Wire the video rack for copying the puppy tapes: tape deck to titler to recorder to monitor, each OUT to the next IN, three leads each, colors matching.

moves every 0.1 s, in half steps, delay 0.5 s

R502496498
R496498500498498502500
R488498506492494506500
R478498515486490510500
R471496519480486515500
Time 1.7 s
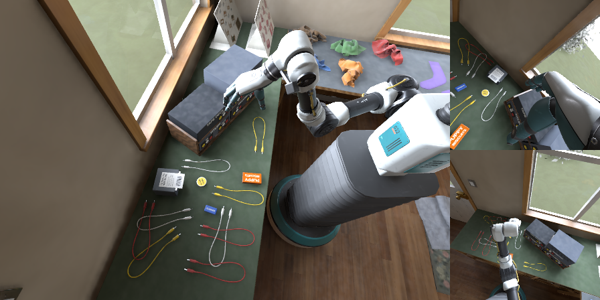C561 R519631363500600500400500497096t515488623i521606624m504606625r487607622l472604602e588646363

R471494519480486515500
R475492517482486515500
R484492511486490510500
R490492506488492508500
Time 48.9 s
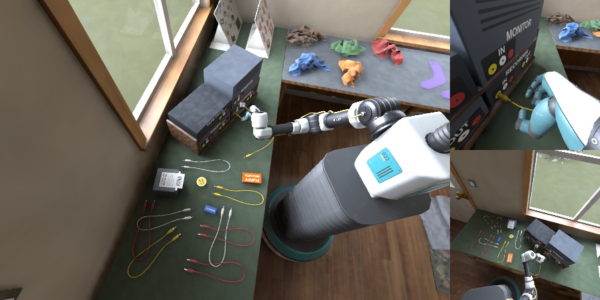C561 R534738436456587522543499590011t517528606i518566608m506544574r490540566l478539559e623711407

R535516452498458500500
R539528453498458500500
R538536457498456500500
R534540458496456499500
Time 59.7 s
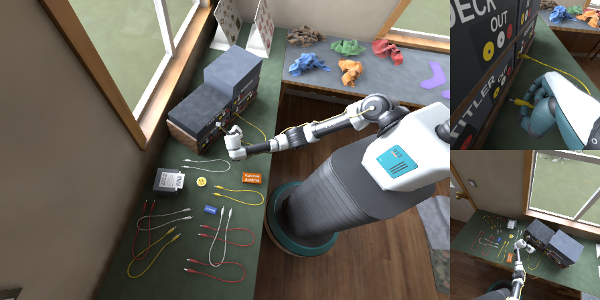C561 R511753415465589528563500578001t517535606i519556608m506545563r490543556l478542551e592705381

hold
hold
hold
R495496507502500501500
R487494512502502501500
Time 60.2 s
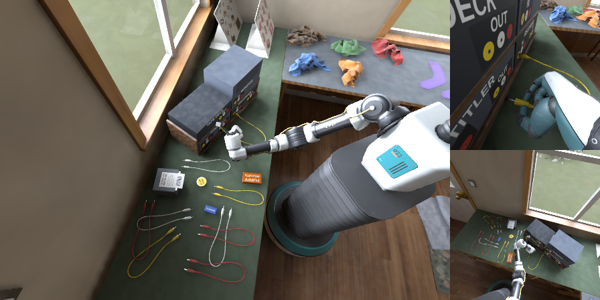C561 R511753415465589528562500578001t518534606i518556608m506545563r490543556l478542551e592706381

R481492517504502501500
R481490517
R486494514
R488494511
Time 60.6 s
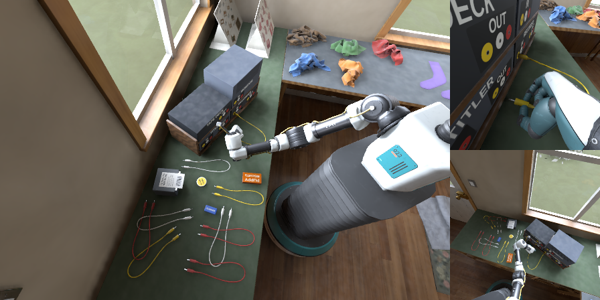C561 R511753415465589528562500578001t518534606i518556608m506545563r490543556l478542551e592706381

R493496508
R492494506
hold
R500496500
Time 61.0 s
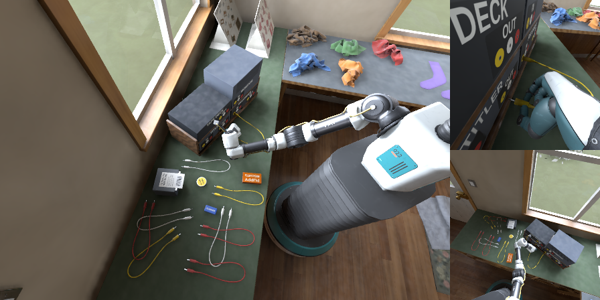C561 R508752418465589530563499578001t518534606i518556608m506545563r490543556l478542551e589703381

hold
hold
R502496501
R499496502
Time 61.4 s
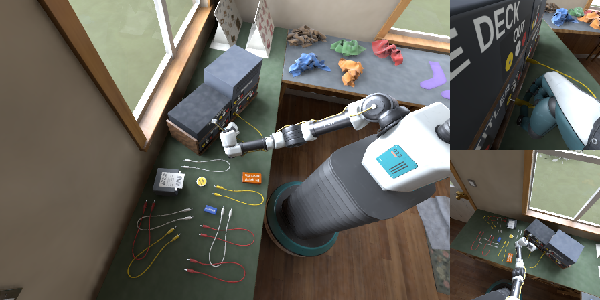C561 R506752420465589530563499578001t518534606i518556608m506545563r490543556l478542551e586701381

hold
R499496502
Ri501495497
Rt501505498i501494497
Rt501506497i501493496
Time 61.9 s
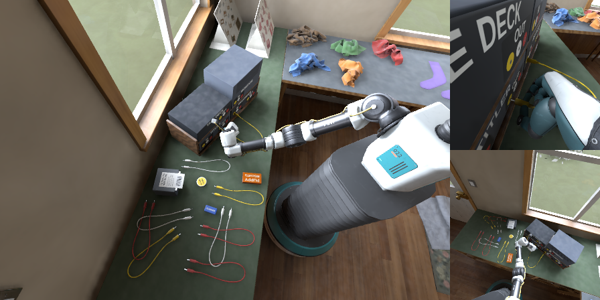C561 R506752420465589530563499578001t517534606i518556608m506545563r490543556l478542551e586701380

Rt502507497
Rt502508496i502492495
R497494501t502515492i503485491m500500501r500499500
R495494502499502502500t504524484i505478483r500499501
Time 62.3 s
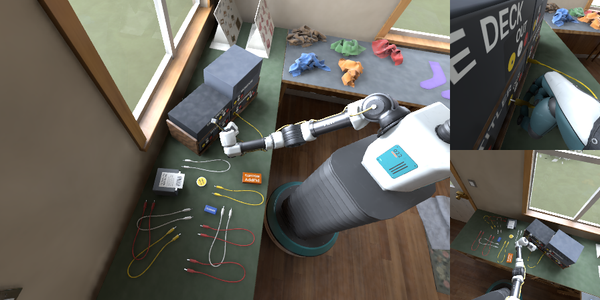C561 R505752420465589530563499578001t517535606i518556608m506545563r490543556l478542551e585700380

R492492506t505527481i506476479
R490494505500504500500t505528480i506474478r500500499
R489492507m500500499
R489492507500504500500r500501499l500500499
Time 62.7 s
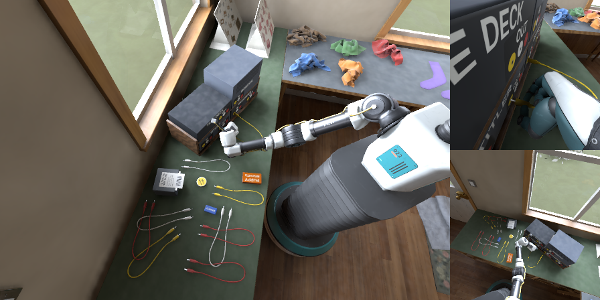C561 R505752420465589530563499578001t517535606i519556608m506545563r490543556l478542551e585700380

R488494509
R486494510502504501500
R487492508
hold
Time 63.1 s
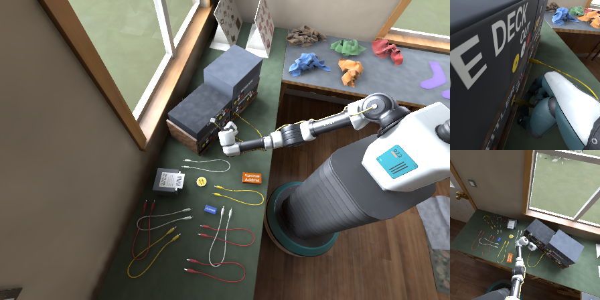C561 R504752421465589530564500577000t517536606i519556608m506545564r490542557l478542552e583699380

R489494507499500502500
hold
hold
R496494505499496502500
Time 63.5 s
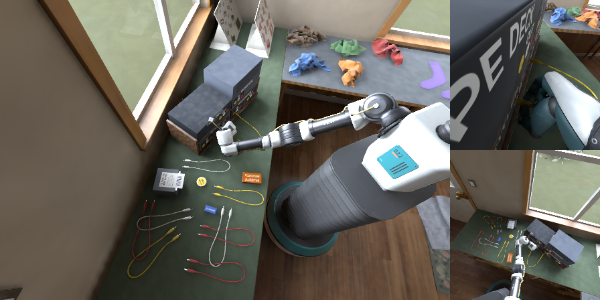C561 R503752422466589531566499575000t516537606i518557608m506545563r490543556l478542551e580695378

R501494504499494502500
R506494502499494502500
R511496500500494500500
hold
hold
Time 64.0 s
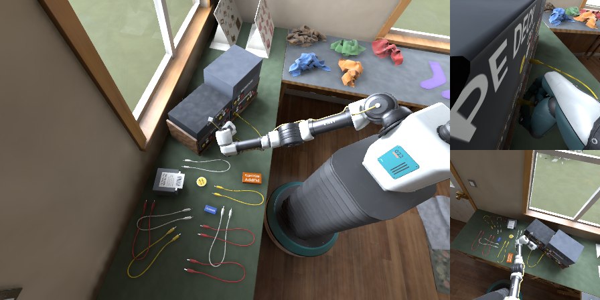C561 R502752422466589531567499575000t515537605i518557608m506545563r490543556l478542551e578694377

hold
Rt503521486i505479485
R506494500t501508496i502492496
Rt500499500i500501500
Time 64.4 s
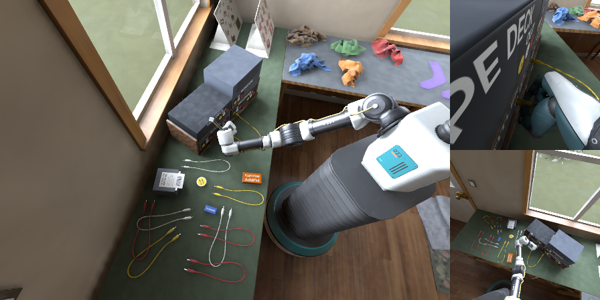C561 R503752422464589530564500577000t516537606i518557608m506545563r490543556l478542551e582698380

Rt500497500i499503500
Rt500495501i499505500
Rt500492500i499510499m500499505r500498503l500499504
Rt500492500i499507499m500499506r500499503l500499503
Rt500497499m500500506r500498506l501498506
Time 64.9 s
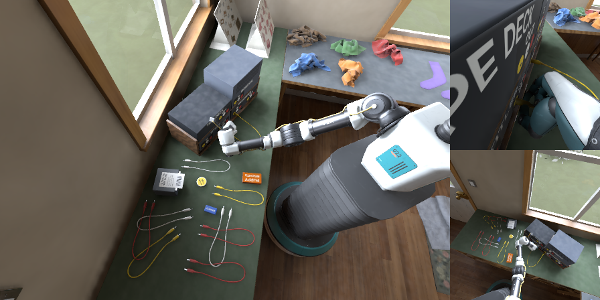C561 R503752422464589529563500578000t517536606i519557609m506545563r490543556l478542551e583698380

Rt501501500i500500499m500500506r500499503l500500503
Ri500499500m500500505l500500503
Rr500500502l500500502
R503494497t500501500m500500502
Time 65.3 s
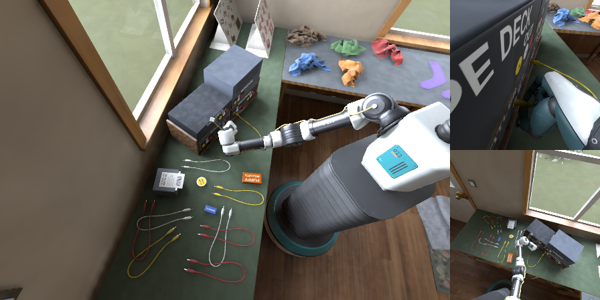C561 R503752422465589530563499577008t517530607i518562609m506544564r490543557l478541551e583699380

R506490496r500500502
R509482493r500500502l501500501
R515470488r500500502
R527452478502500501500
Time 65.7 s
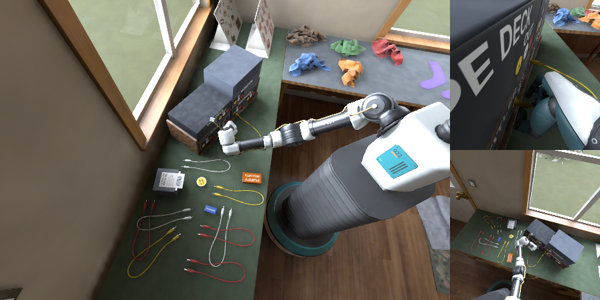C561 R503752422465589530563499577012t517527607i517566607m506544572r490541562l478540557e583699380

R539440463502498501500r500499501l500499501
R541438444503490499500
R535446432504482499500
R521458423507476498500
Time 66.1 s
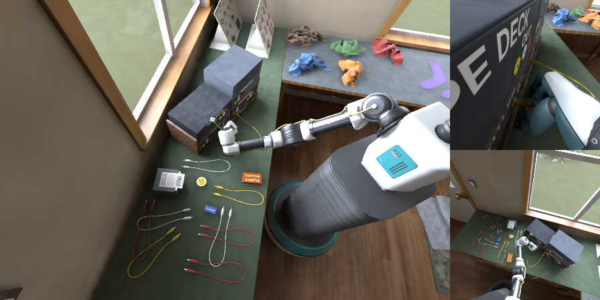C561 R504751421465589529563500577011t518529607i517566608m506544574r490541564l478540558e584699381

R510468423510472497500
R503476431508472496500
R502482446507476498500
R504484459505482498500
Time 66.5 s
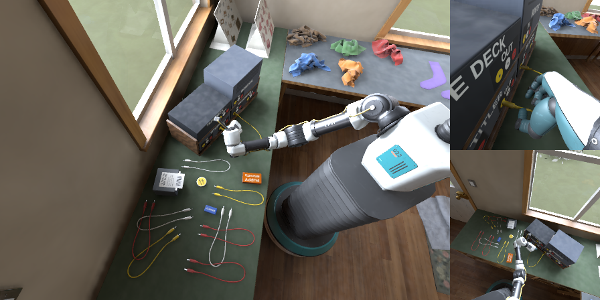C561 R510741415464588529561499579011t518529607i517566608m506544574r490540566l479539560e591705382

R504486472504488499500
R503488484
R503494492500498500500
hold
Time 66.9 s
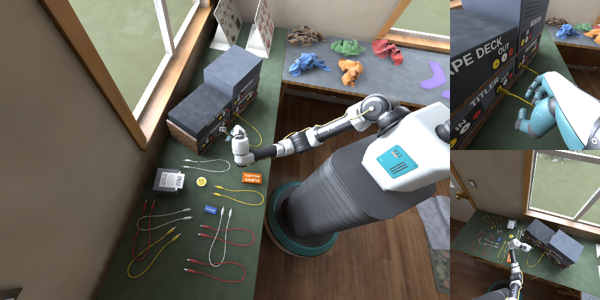C561 R512735401460588527547494588011t517529607i517566608m506544574r490540566l478539560e597709376

hold
hold
B503501500
B510505500
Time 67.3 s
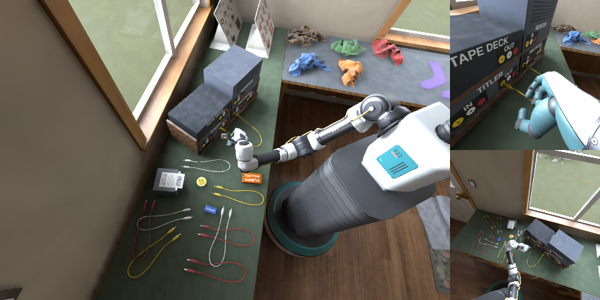C561 R512733395459587526539491592011t517529607i517566608m506544574r490540566l478539560e599711372

B520510501
B530515501
B538519501
B543521501
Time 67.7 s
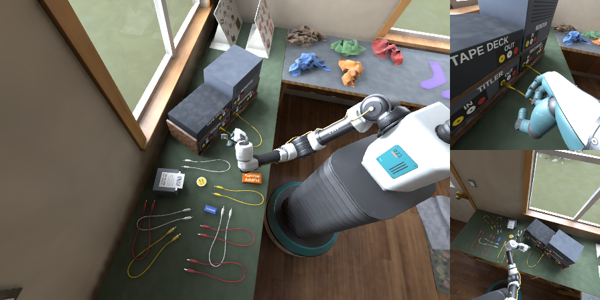C561 R512733394459588526538491592011t517529607i517566608m506544574r490540566l478539560e599711372

B545522501
B543521501
R503496503 B538519501
B531515502
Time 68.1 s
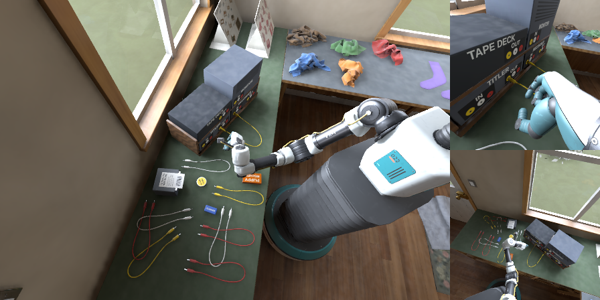C561 R506732387459587525538492592011t517529607i517566608m506544574r490540566l478539560e594711365

B522510501
B512505500
hold
hold
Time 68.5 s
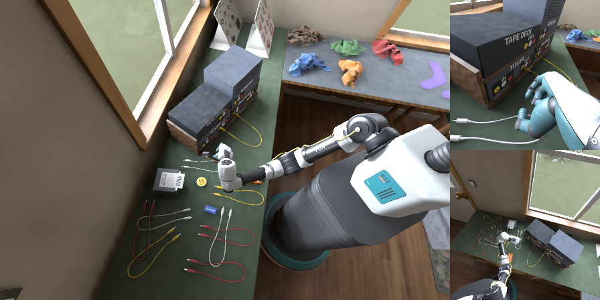C561 R492733370459588526538491592011t517529607i517566608m506544574r490540566l478539560e581711350

hold
hold
hold
hold
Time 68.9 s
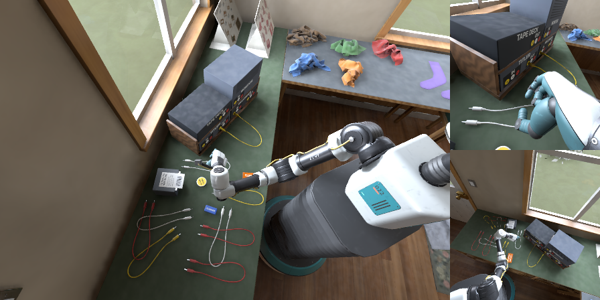C561 R486733363459588526538491592011t517529607i517566608m506544574r490540566l478539560e574711342

hold
hold
R495502483499494502500
R485508465497488503500
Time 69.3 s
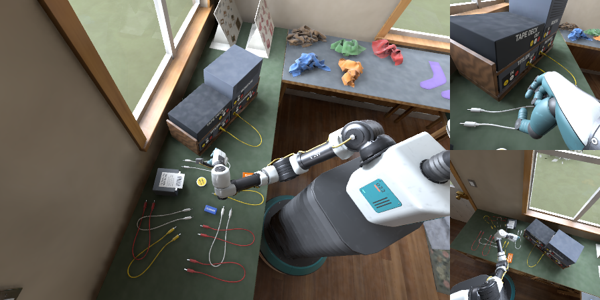C561 R487733364459588525538491592011t517529607i517566608m506544574r490540566l478539560e574711342

R471514445496478505500
R457516442495472507500
R443516475494468506500
R430512517492466504500
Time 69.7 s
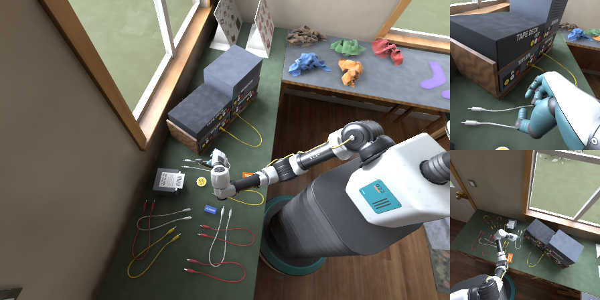C561 R486733364459587525538491592011t517529607i517566608m506544574r490540566l478539560e573711342

R428512557493470502500
R436522566493474502500
R459538553495484502500
R481550529497490501500
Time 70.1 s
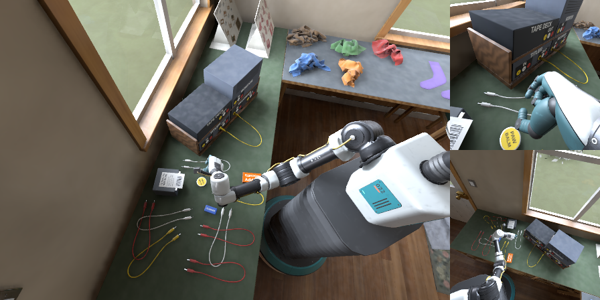C561 R480736354453587516524495597011t517529607i517566608m506544574r490540566l478539560e574711337

R498548510
R502534501
R504518499
hold
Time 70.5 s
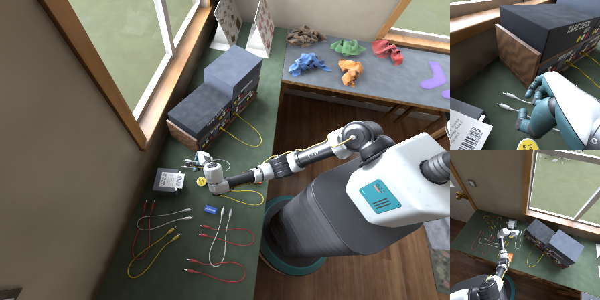C561 R466740363450587503506499600011t517529607i517566608m506544574r490540566l478539560e569708344

hold
hold
hold
R471512502500490500500
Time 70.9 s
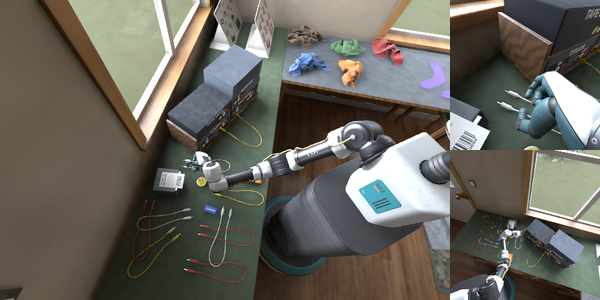C561 R465749365450587501503500600011t517529607i517566608m506544574r490540566l478539560e569708346

R445530506500478500500
R440544506500470500500
R460548505500470500500
R484542503500480500500
R497534501
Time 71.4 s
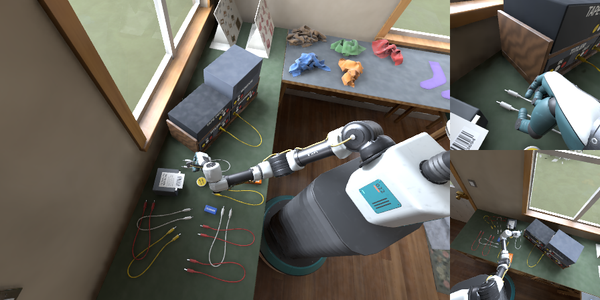C561 R465750365450587501503500600011t517529607i517566608m506544574r490540566l478539560e569708346

R503524499
R503516499
R503510499
R504510501500500500500
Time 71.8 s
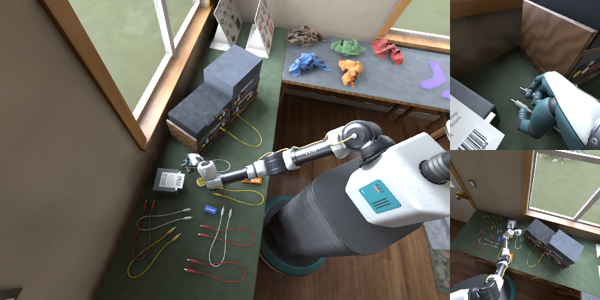C561 R455759366451587492485500599011t517529607i517566608m506544574r490540566l478539560e562703345

R502502501
hold
Ri500501500
hold
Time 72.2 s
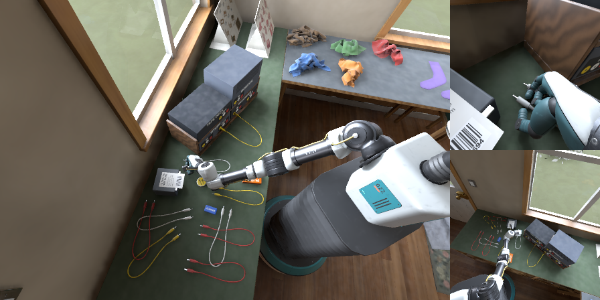C561 R455764366451587492483500599011t517529607i517565608m506544574r490540566l478539560e560701344

hold
Rt499505500i500496500
hold
Rt500504500
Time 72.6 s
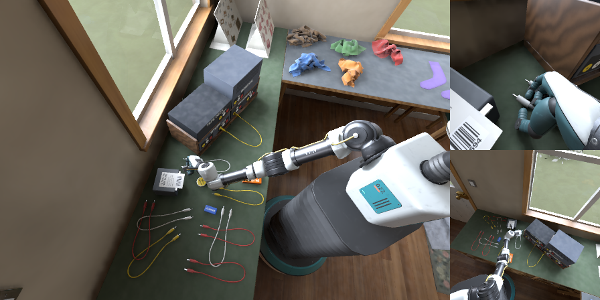C561 R454764366451587491483500599011t518529606i518565607m506544574r490540566l478539560e560701344

Rt500502500i501496500
Ri501496501
Rt499499501i500496501
Rt499498500i499500500
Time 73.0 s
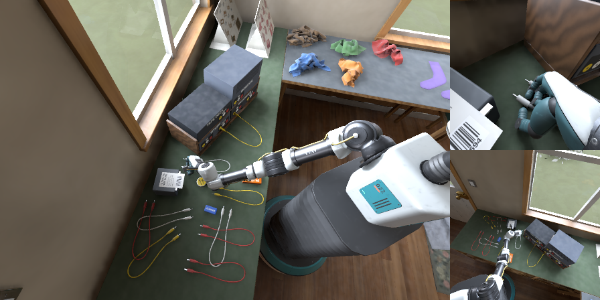C561 R454764366451587491483500599008t518530606i518564607m506544574r490540566l478539560e560701344

Rt500502498i500498498m500500499r500500499l500500499
Rt500506497i501495497m500500497r500500497l501500497
Rt500509496i501493496
Ri501492497m500500497r500500497l501501497
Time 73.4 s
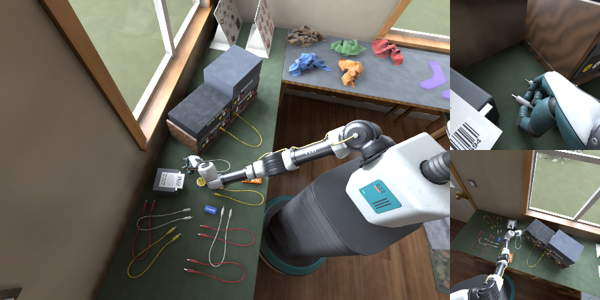C561 R454764366451587492483500599003t518533606i519559608m506544574r490540566l478539560e560701344

Rt501508498m500500497r500500497l501501497
Rm500500497
Rt501508497i501492496m500500497r500500497l500500498
Rm500500497l500500498
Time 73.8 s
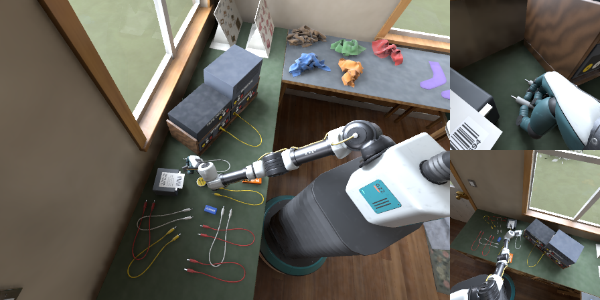C561 R454765366451587492483500599001t518534605i519558606m506544572r490540564l479539558e560701344

Rm500500497r500501497l500500498
R503496499495506502500
R503492499489512507500m500500497l500501498
R503486499481520510500
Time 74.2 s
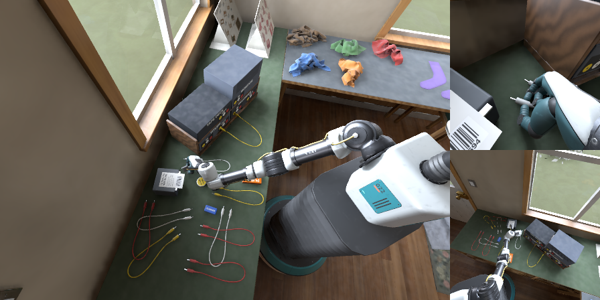C561 R454765366451587492483500599000t517536605i518557607m507544568r490540560l479540554e560701344

R502480501476526513500t501506498i501493497m500501498r499501499
R500476500474530514500t501503499i501496498l500501499
R500476500473532516500t501502499r500501499
R500474500473532516500i501496498r500502499l500501500
R499474502472532513500
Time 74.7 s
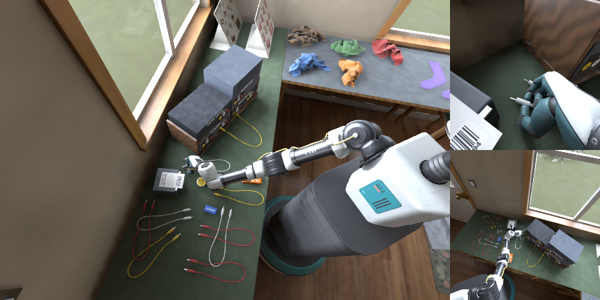C561 R454764366449586491486503599000t517536605i518557607m507544565r490541557l479540552e560701344

R499472502473530511500m500500501r500501500
R498470499473530511500
R498468499473530511500
R498464499473532511500
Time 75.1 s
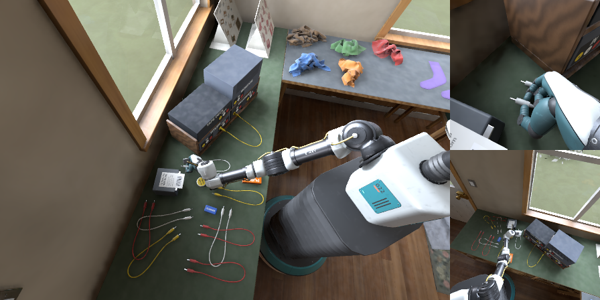C561 R454761366440579487504519598001t517535606i519557607m507545563r490541556l478541551e560701345

R497458501473532511500
R495454502473532509500
R494440504472532507500
R490424503473532503500
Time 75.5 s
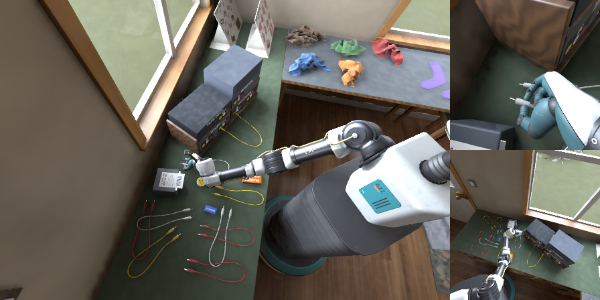C561 R453756366431571487521537590001t517535605i519557607m507545563r490543556l478542551e560701346

R488402504484524498500t501504499i501495498
R485384507495514490500
R484376509508498484500
R486380510518484479500
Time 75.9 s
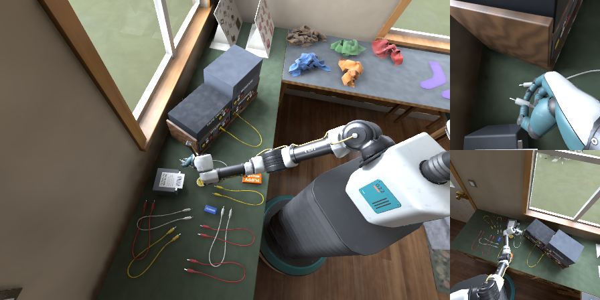C561 R451749367423564490536554576001t517535605i519557607m507545564r490543556l478542551e559700348

R488390509523474478500i500496498
R488396509525472479500
R488398509524470481500
R488394509524468481500
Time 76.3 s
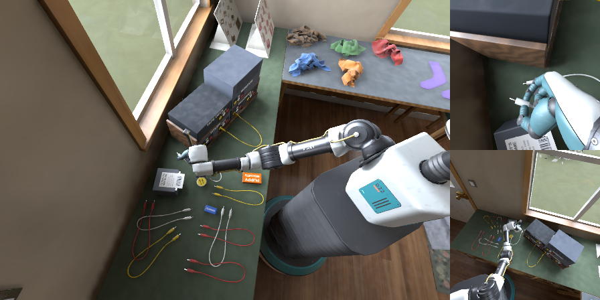C561 R448730368424564496548561562001t517535606i519557608m507545564r490543556l478542551e551691348

R487386508519468488500
R487378508515472495500
R486372510507476505500
R486372510500482513500
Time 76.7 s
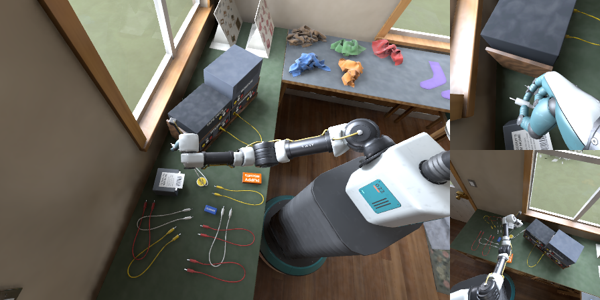C561 R446712370433574495546547575001t517535606i519557608m507545564r490543556l478542551e545683346

R488372509494486523500
R491374507489490530500
R494382504486492538500
R494390504484494539500
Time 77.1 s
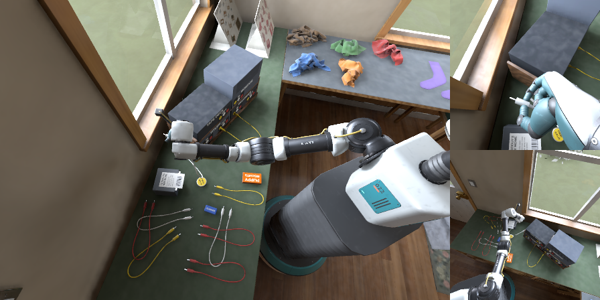C561 R443692371441580492533533589001t517535606i518557608m507545564r490543556l478542551e539673345

R497400501485494541500
R497404503485492541500
R500412500487492542500
R500416500487492542500
